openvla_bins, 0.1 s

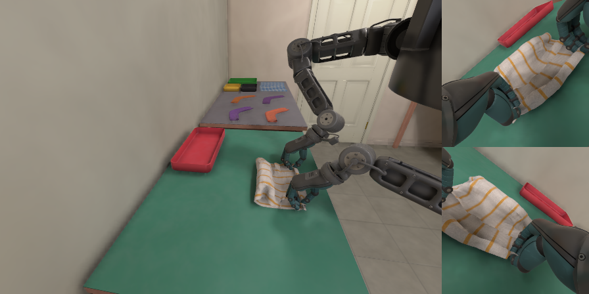R 290 81 815, 3 88 48, -98 -7 19, 0, tips 14 41 121, 21 54 122, 4 57 123, -12 57 122. L 255 175 646, 3 87 49, 93 15 -33, 0, tips 15 -41 121, 20 -53 122, 5 -55 122, -12 -56 122. Camera 487, -4 -87 -48

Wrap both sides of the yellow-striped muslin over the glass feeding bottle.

128 128 128 127 127 129 0 128 128 128 128 128 128 128 128 128 128 128 128 128 128 128 128 128 128 0 128 128 128 128 129 128 128 128 128 128 129 128
